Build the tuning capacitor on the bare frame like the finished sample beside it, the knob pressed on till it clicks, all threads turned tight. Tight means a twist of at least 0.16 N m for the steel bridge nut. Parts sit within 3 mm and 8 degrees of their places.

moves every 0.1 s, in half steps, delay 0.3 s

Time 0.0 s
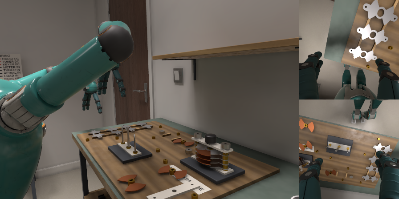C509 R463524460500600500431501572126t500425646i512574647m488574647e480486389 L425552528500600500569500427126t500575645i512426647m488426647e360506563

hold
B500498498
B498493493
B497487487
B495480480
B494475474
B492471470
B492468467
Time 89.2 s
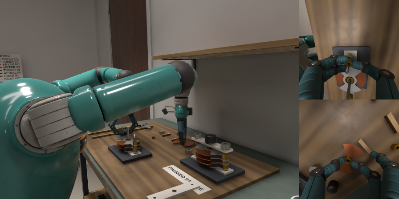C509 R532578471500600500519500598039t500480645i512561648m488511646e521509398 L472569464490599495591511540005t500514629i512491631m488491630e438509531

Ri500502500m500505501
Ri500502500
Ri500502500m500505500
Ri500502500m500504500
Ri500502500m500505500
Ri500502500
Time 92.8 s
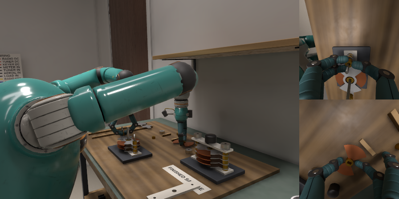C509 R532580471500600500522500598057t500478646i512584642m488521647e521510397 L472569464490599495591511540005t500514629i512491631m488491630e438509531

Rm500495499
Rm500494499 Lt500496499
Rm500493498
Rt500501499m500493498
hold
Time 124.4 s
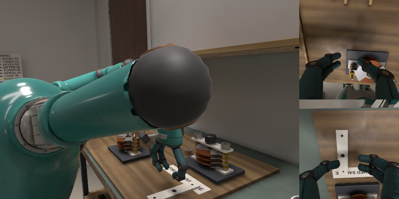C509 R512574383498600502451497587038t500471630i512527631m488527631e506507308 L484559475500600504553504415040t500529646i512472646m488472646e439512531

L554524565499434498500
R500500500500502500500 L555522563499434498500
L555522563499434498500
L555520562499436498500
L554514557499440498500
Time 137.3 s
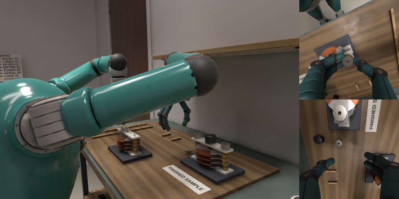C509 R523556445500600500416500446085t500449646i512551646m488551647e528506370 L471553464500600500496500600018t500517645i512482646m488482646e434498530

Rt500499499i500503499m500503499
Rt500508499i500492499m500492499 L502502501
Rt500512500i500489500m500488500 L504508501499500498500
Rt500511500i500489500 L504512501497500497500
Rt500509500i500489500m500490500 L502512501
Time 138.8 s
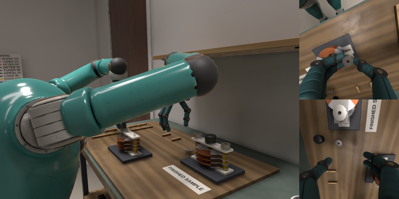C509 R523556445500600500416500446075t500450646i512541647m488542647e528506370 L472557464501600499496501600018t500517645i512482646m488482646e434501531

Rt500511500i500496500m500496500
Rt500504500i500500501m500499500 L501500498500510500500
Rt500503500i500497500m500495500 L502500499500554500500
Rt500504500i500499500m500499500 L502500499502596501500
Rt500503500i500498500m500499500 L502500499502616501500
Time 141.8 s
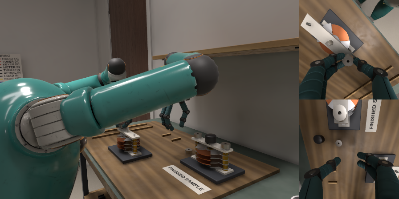C509 R523556445500600500416500446040t500471645i512528647m488527646e528506370 L471557464502600500411502546018t500517645i512482646m488482646e441518531

hold
L502498501500500500500
Lt500496499i500502500m500503499
L500496500500498500500t500501500i500499500m500499500
L500494500500484500500t500502500i500498500m500498500
L502494499500464500500t500503500i500497500m500497500
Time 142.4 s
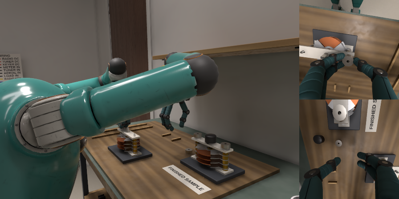C509 R523556445500600500416500446040t500471645i512528647m488527646e528506370 L471557464501600499445502583018t500517645i512482646m488483646e442521531

L501496498500428500500t500503500i500496500m500496500e496476499
L499498498498396499500t500503500m500497500
L499500498498384499500i500500499
L499500498498380499500t500502500i500501500e492470498
L501500498498380499500i500501500
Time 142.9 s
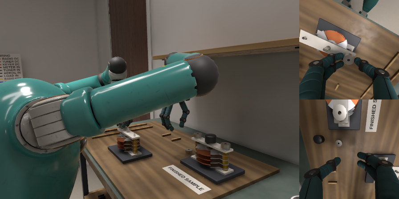C509 R523556445500600500416500446040t500471645i512528647m488527646e528507370 L471556464502600500417502555026t500521646i512478646m488479647e441518531

L501500498498382499500i500500501
L501500498498380501500i500499501
L501500498498378501500e493472496
L501500498500378500500
L501500498500380500500
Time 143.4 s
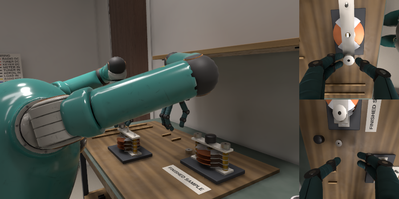C509 R523556445500600500416500446040t500471645i512528647m488527646e528507370 L471556463502600501413502451029t500524646i512478646m488478647e440511531

L502500501498382499500e493478496
L502500501498380499500
L502500501498380499500e491474493
L502500501500380500500
L502500501500380500500
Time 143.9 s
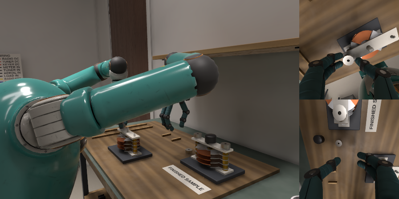C509 R523556445500600500416500446040t500471645i512528647m488527646e528506370 L472556463501600501507501400029t500524646i512477647m488478647e438505530

L500500500498380499500e489476495
L499500502498380499500
L499500502500380500500
L499500502500380500500e487474494
L499500502498380499500
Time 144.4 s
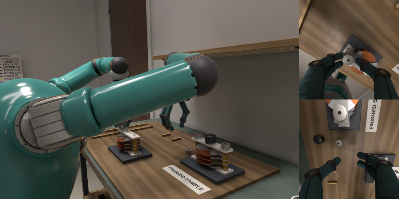C509 R523556445500600500416500446040t500471645i512528647m488527646e528507370 L472556463500600500593500463029t500524646i512477647m488478647e435498529

L499498502498380499500
L498500499499382502500e489476495
L498500499499380502500
L498500499500380500500
L498500501500380500500e486474492
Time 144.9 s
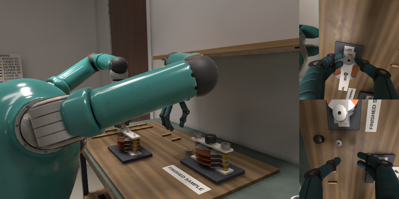C509 R523556445500600500416500446040t500471645i512528647m488527646e528507370 L472556464500600499574500567029t500524646i512477647m488478647e432492528

L498500501500390500500
L500500500500428500500
hold
hold
hold
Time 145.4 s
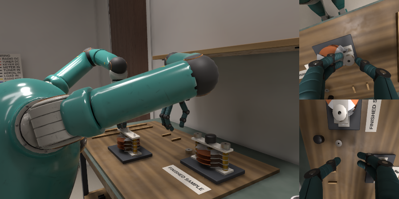C509 R523556445500600500416500446040t500471645i512528647m488527646e528507370 L471556464501600500479501598029t500524646i512477647m488478647e429486525

L500502500500504500500t500494500i500506500m500505500
L499504502500510500500
L499502502500518500500t500494500m500505500
L502500501500532500500t500500499i500506500m500505500
L502500499500566500500t500497499i500502499m500501499
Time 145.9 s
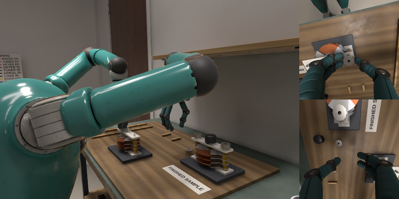C509 R523556445500600500416500446040t500471645i512528647m488527646e528507370 L472557464501600499476501597025t500521646i512479647m488479647e429485525

L502502499500600500500t500494498i500504499m500503499e508518509
L502502501500618500500t500490497i500506497m500504498
L502500501500620500500t500489496i500507497m500505498
L502500499500620500500e511520505
L501500498501620498500t500491497m500506498
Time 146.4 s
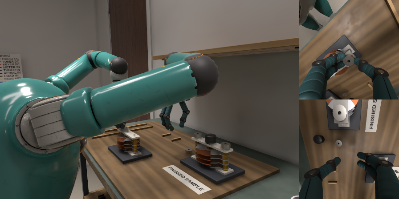C509 R523556445500600500416500446040t500471645i512528647m488527646e528507370 L472557464501600499535501594019t500519646i512483647m488483646e430488526

L501498498501620498500
L501498498502620501500
L501500498502618501500e512516501
L501500498500618500500
L499498498500622500500
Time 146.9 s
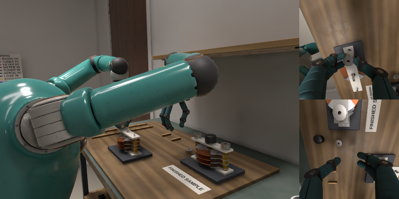C509 R523556445500600500416500446040t500471645i512528647m488527646e528507370 L472557464500600500600500509018t500518645i512483646m488483646e433495528

L498498499500622500500
L498500499502620501500e510520503
L498500499502620499500
L500498500501620498500
L499498502500620500500e506520502
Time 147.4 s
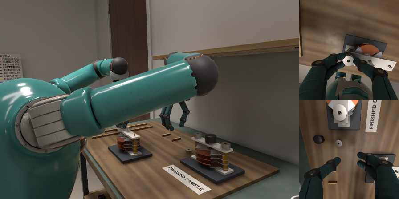C509 R523556445500600500416500446040t500471645i512528647m488527646e528506370 L472557463500600501552501415018t500518645i512483646m488483646e436501529

L499498502502620501500
L499498502502620501500
L499500502502620501500e505522505
L499500502502618501500
L501498502500620500500
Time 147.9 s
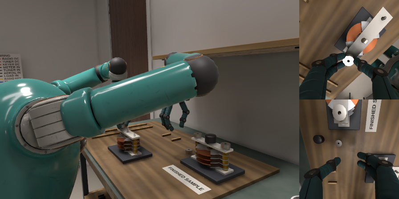C509 R523556445500600500416500446040t500471645i512528647m488527646e528507370 L471557463501600501446502416018t500518646i512484646m488483646e438507530

L501498504500620500500e503526505
L501498504502620499500
L501498502502620499500e506522500
L503500503502620501500
L503500503502612501500e504516501
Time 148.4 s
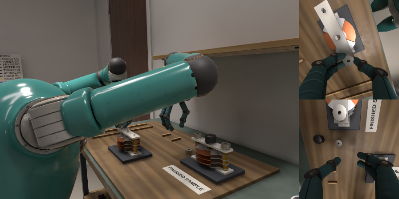C509 R523556445500600500416500446040t500471645i512528647m488527646e528507370 L471557464502600500401502511018t500518646i512483646m488483646e440514531

L503498503500570500500
L501498502500526500500
hold
hold
Lt500493498i500505499m500504499
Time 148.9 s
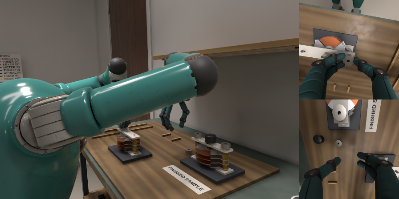C509 R523556445500600500416500446040t500471645i512528647m488527646e528507370 L471557464501600499445502583018t500518646i512483646m488483646e441519531

L502496501500496500500t500498500i500502500m500501500
L502496501500482500500t500501500i500499500m500499500
L502496501500460500500t500502500i500498500m500498500
L500498500500426500500t500503499i500497499m500497499
L498500499500396500500t500504499i500497499m500496499
L499500498498384499500m500497500e492470498
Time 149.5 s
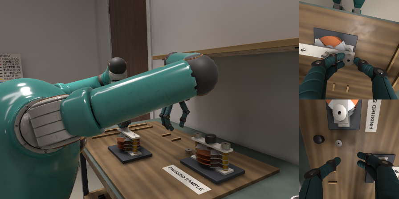C509 R523556445500600500416500446040t500471645i512528647m488527646e528506370 L471557464502600499438502579020t500519646i512481647m488482647e441519531

L499500498498380499500t500503500
L501500498498380499500
L501500498498380499500m500499500
L501500498498380499500m500499500e493470494
L501500498498382499500
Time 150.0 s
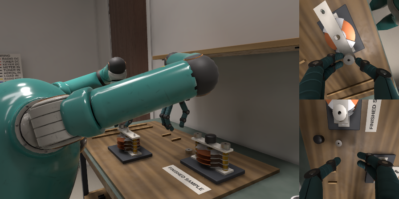C509 R523556445500600500416500446040t500471645i512528647m488527646e528507370 L471557464502600501400502492029t500524645i512478646m488478646e440513531

L501498498498382499500
L502500501498380501500e493476496
L502500501499378502500i500499500
L502500501500380500500
L501500498498380499500e491476495
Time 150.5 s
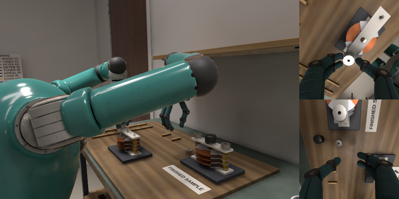C509 R523556445500600500416500446040t500471645i512528647m488527646e528507370 L472557463501600501463502407030t500524645i512478646m488477646e438507530

L500500500498378499500
L502498501500380500500
L502500501500382500500e491476495
L502500501498382499500
L499500502498380499500
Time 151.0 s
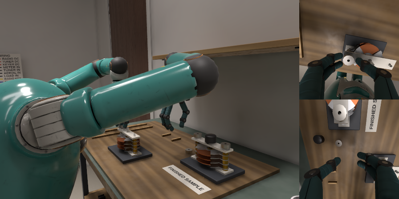C509 R523556445500600500416500446040t500471645i512528647m488527646e528507370 L472557464500600501568501427030t500524645i512477646m488477646e436500529

L499500502500380500500e487474496
L499500502500380500500
L498500501500380500500
L498500501498382501500e487478494
L499500502498382499500
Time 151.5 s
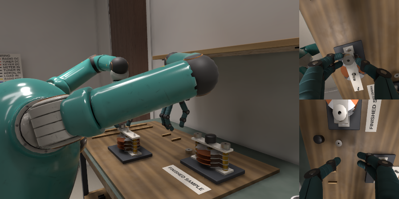C509 R523556445500600500416500446040t500471645i512528647m488527646e528507370 L472556464500600500596500528030t500524645i512477646m488477646e433494528

L498500501500380500500
L496500499500380500500e489474488
L498500499500388500500
L500500500500430500500
L500500500498474499500
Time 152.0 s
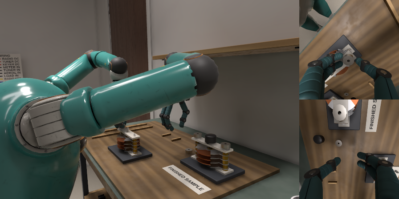C509 R523556445500600500416500446040t500471645i512528647m488527646e528506370 L472557464501600499517501599030t500524645i512477646m488477646e430488527

hold
L500500500500500500500
hold
Lt500496500i500503500m500503500
L500502500500506500500t500495500i500504500m500504500
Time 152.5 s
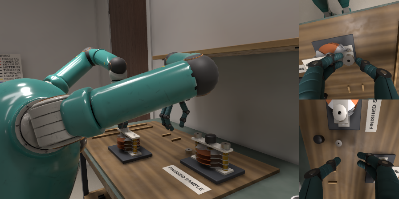C509 R523556445500600500416500446040t500471645i512528647m488527646e528507370 L472557464502600499474502597030t500524645i512477646m488477646e428485525

L500504500500510500500
L500504500500518500500t500495500i500504500m500504500
L502502501500532500500t500501500i500504501m500504501
L502500501500566500500t500501500
L502500501500600500500t500497499i500500499m500500499e509518507
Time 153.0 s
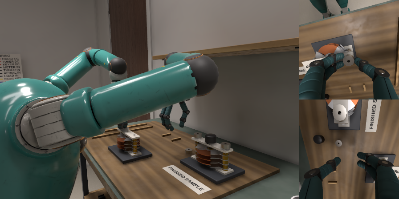C509 R523556445500600500416500446040t500471645i512528647m488527646e528507370 L472557464502600499479501598023t500521646i512480646m488481646e428485525

L502500501502616501500t500493498i500502498m500502498
L502500501502620501500t500490497i500505498m500504498
L500500500500620500500t500493498i500504499m500504499e511522505
L501500498500622500500t500495498m500505499
L501500498502620501500
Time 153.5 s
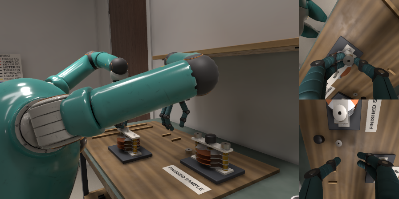C509 R523556445500600500416500446040t500471645i512528647m488527646e528506370 L472557464500600499555500584020t500519645i512482646m488482646e431489527

L500500500502620501500t500494498e511520505
L500500500500622500500m500505498
L500500500500620500500i500504499
L500500500501620498500t500493498m500506498e507520506
L500500500501620498500t500492497i500505498
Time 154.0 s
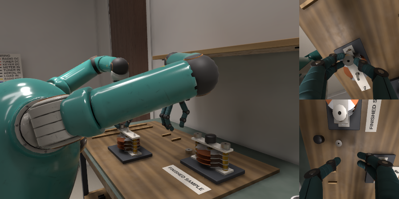C509 R523556445500600500416500446040t500471645i512528647m488527646e528506370 L472557464499600500599501487019t500519645i512482646m488482647e434496528

L500498500502620501500
L500500500502620501500e509522505
L499500502500618500500i500504499m500506498
L499498502500620500500
L499500502501620498500e506522502
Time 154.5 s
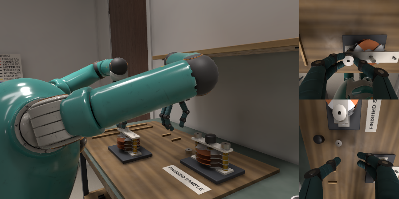C509 R523556445500600500416500446040t500471645i512528647m488527646e528506370 L472557463500600502532502405019t500518645i512483646m488482646e437502529

L501500502501620498500
L501498502502622501500e505520504
L501498502502620501500
L501498502502620499500
L501500502501620498500e503524503
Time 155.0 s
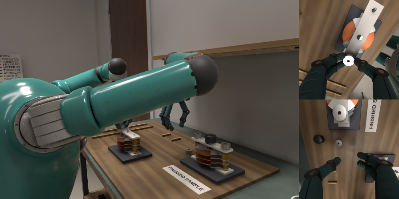C509 R523556445500600500416500446040t500471645i512528647m488527646e528506370 L471557463501600501429502430019t500519645i512483646m488483646e439508531

L501500502500620500500
L503498503502620501500e506520500
L503498503502620501500
L503498503502610499500
L501500502501570498500
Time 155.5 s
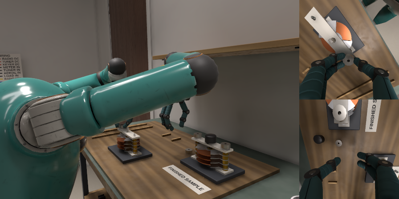C509 R523556445500600500416500446040t500471645i512528647m488527646e528506370 L471557464502600500406502534019t500519645i512483646m488483646e440515531

L502500501500526500500
L502498501
hold
Lt500494498i500504499m500504499
Lt500498500i500501500m500501500
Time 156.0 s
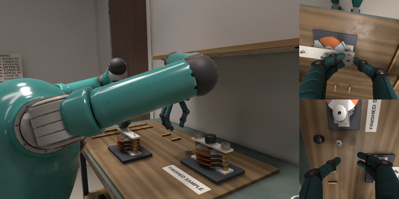C509 R523556445500600500416500446040t500471645i512528647m488527646e528506370 L471557464501600499446502584019t500518645i512482646m488483646e441520531

L502496501500496500500t500501500i500499500m500499500
L502496501500482500500t500502500i500498500m500498500
L500496500500462500500t500503500i500497500m500497500e496482499
L498498499500428500500i500497500m500497500
L498500499500398500500
L499500498498384499500t500501500m500498500e492470498
L499500498498380499500t500502500
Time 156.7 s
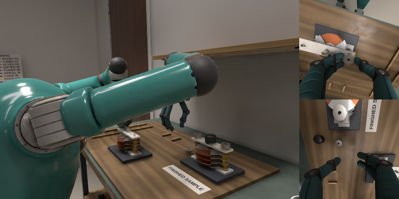C509 R523556445500600500416500446040t500471645i512528647m488527646e528506370 L472557464502600500429501571024t500521645i512479647m488480646e441519531

L499500498498380499500
L501500498498378499500m500499500
L502500499498380499500e493470494
L501500498498380499500
L501500498498380499500
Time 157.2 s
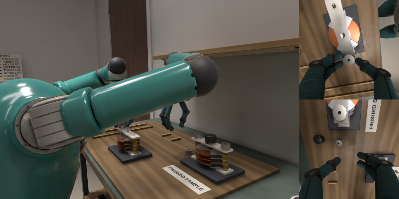C509 R523556445500600500416500446040t500471645i512528647m488527646e528507370 L471557464502600501404502471029t500523645i512478647m488478646e439512531

L501500498499380502500
L502500499499380502500e495474495
L502500501498378499500
L502500501499380498500
L500500500500382500500e491474495
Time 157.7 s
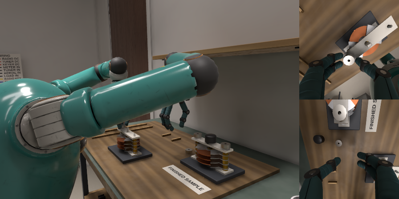C509 R523556445500600500416500446040t500471645i512528647m488527646e528507370 L472557463500600502485502401029t500524646i512478647m488477647e438506530

L502500501500380500500
L501500502500378500500
L499500502498380499500e488480497
L499500502498380499500
L499500502500382500500e487474496
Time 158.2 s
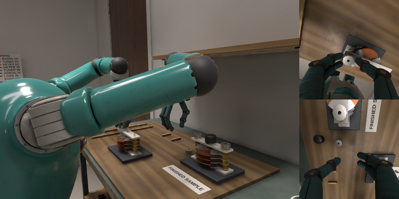C509 R523556445500600500416500446040t500471645i512528647m488527646e528506370 L472557464500600501582501443029t500524646i512478647m488477647e436499529

L500500500500382500500
L500500500498380499500
L498500501498380499500e485476494
L498500501500380500500
L498500499500380500500
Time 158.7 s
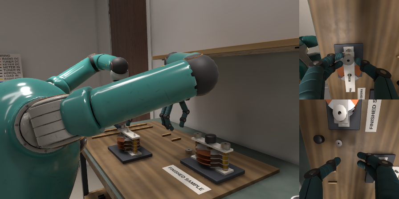C509 R523556445500600500416500446040t500471645i512528647m488527646e528506370 L472557464500600500587500549029t500524646i512478647m488477647e433493528

L498500499498382499500e488476490
L498500501498388499500
L498500501499430502500
L500500500499472502500
hold
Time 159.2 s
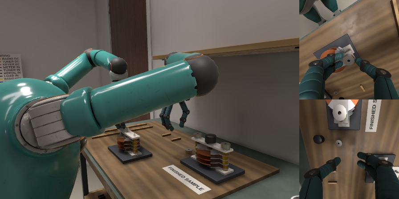C509 R523556445500600500416500446040t500471645i512528647m488527646e528506370 L472557464502600499496501600029t500524646i512478647m488477647e429486526

hold
L500502500500506500500t500496500i500505500m500504500
L500502500500512500500t500495500m500505500
L500502500500520500500t500495500i500505500
L500502500501532498500t500495500i500505500m500505500
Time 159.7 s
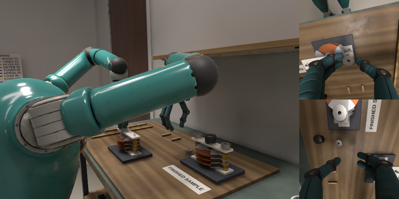C509 R523556445500600500416500446040t500471645i512528647m488527646e528506370 L472557464501600499474501597029t500524646i512478647m488477647e428485525

L502500501501566498500t500501500i500501500m500505500
L502500501500600500500t500498499i500502499m500501500e509518507
L502500501500616500500t500495498i500504498m500502499
L500500500502618501500t500491497i500507497m500504498
L500500500502620501500i500506498m500504498e513520504
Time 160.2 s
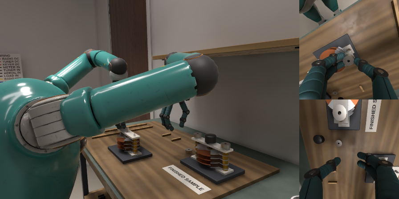C509 R523556445500600500416500446040t500471645i512528647m488527646e528506370 L472557464501600499514501599020t500520646i512482647m488483647e429487526

L502500499500620500500t500494498
L501500498500622500500t500493498
L500500500500620500500i500506498m500505498e512522503
L500500500502618501500
L500498500502620499500t500493497
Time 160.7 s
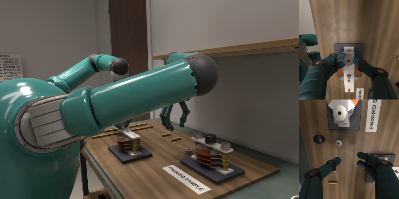C509 R523556445500600500416500446040t500471645i512528647m488527646e528506370 L472557464500600499595501531018t500518645i512482646m488483646e433493528

L500498500501622498500t500492497i500507498e507520506
L500500500500620500500
L500500500502620501500m500506498
L500498500502620501500i500506498e507518504
L499498502500620500500
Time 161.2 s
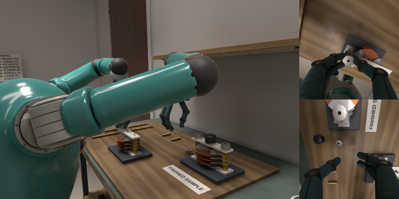C509 R523556445500600500416500446040t500471645i512528647m488527646e528506370 L472557463500600501570501428018t500518645i512483646m488483646e436499529

L499500502500620500500
L501500502501620498500e505524505
L501498502501620498500
L501498502502618501500
L501500502502620501500e505522504
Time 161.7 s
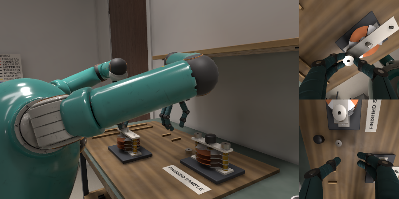C509 R523556445500600500416500446040t500471645i512528647m488527646e528507370 L471558463501600501466501406018t500518645i512483646m488483646e438506530

L501500502502620499500
L501498502502620499500
L501498502502620501500e506522502
L501500502502620501500
L501500502500622500500e504522501
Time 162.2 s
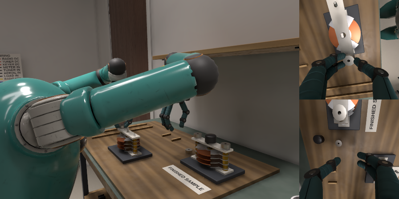C509 R523556445500600500416500446040t500471645i512528647m488527646e528506370 L471558464502600501401502489018t500519645i512483646m488484646e439512531

L503498503500612500500
L501498502502570501500
L501500502502526501500
hold
hold
